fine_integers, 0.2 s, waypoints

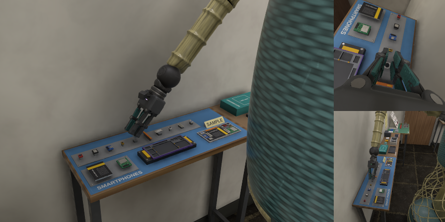R 686 -146 58, 20 60 -77, 95 -31 0, 16. Camera -2 550 636, 55 -70 -46, -78 -62 2
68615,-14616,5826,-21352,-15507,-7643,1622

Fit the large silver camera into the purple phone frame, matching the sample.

67584,-15348,7368,-21347,-15511,-7627,1153
